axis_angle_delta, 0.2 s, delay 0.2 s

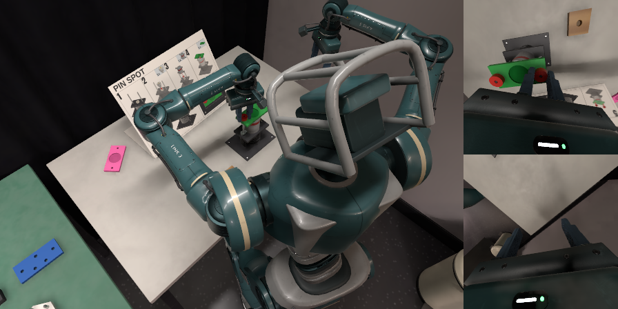R 513 -286 1027, 0 1 -100, 100 -9 0, 80. L 418 39 973, 0 0 -100, -4 100 0, 24. Base. Camera -224 316 1767, 53 -19 -83, -34 -94 0

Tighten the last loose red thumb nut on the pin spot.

right position: 0.0 -0.1 0.0
left rotation: 0.00 0.01 -1.00 51.9; gripper: 0.0
